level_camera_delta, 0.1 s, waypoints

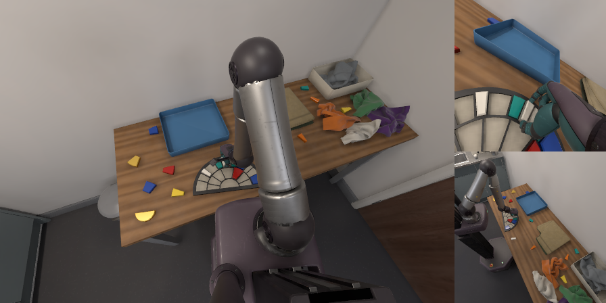R -14 774 389, -11 99 -7, -31 3 95, 27, tips 15 18 124, 15 75 125, 6 45 63, -10 43 56, -22 41 51. Base. Camera 803, 0 87 49, 100 0 0

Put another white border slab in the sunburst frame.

R500504500507500490485t500511498i501489498m500500500r500499500l500500500
